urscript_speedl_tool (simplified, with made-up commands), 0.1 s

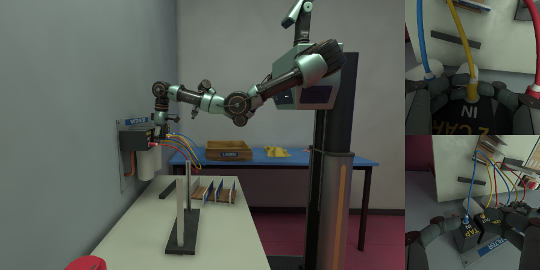R -55 41 1194, -29 81 -50, 18 -47 -86, 31, tips 0 -25 129, 12 23 131, -12 24 131. L -195 148 869, -12 99 11, -5 11 -99, 8, tips 0 13 128, 12 -10 130, -12 -13 130. Base. Camera 408, 0 13 99, 100 1 0

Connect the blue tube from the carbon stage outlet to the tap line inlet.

right: speedl(in_tool([-0.006, -0.005, 0.005, 0.00, 0.00, 0.00]), a=5)
right: rq_move(192)
right: set_thumb([0.000, 0.000, 0.000])
right: set_index([0.000, 0.000, 0.000])
right: set_middle([0.000, 0.000, 0.000])
left: speedl(in_tool([0.033, -0.004, 0.003, 0.00, 0.00, 0.00]), a=5)
left: rq_move(255)
left: set_thumb([0.000, 0.000, 0.000])
left: set_index([0.000, 0.000, 0.000])
left: set_middle([0.000, 0.000, 0.000])
set_base([0.000, 0.000, 0.00])
